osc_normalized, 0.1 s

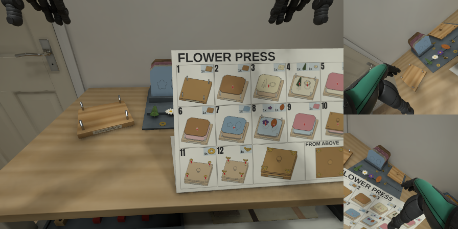R 571 -233 325, 0 0 -100, 100 0 0, 96, tips 15 -12 123, 21 106 124, 4 106 125, -13 107 122, -28 104 102. L 557 212 324, 0 0 -100, -100 0 0, 96, tips 15 12 123, 21 -106 124, 4 -106 125, -13 -107 122, -28 -104 102. Base. Head -1 13. Camera 237 -5 320, 86 -1 -52, -1 -100 0

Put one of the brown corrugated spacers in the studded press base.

[0.000, 0.000, 0.000, 0.000, 0.000, 0.000, -1.00, 0.000, 0.000, 0.000, 0.000, 0.000, 0.000, 0.000, 0.000, 0.000, 0.000, 0.000, 0.000, 0.000, 0.000, 0.000, 0.000, 0.000, 0.000, 0.000, 0.000, 0.000, -1.00, 0.000, 0.000, 0.000, 0.000, 0.000, 0.000, 0.000, 0.000, 0.000, 0.000, 0.000, 0.000, 0.000, 0.000, 0.000, 0.004, 0.102, -0.042, 0.000, 0.000]
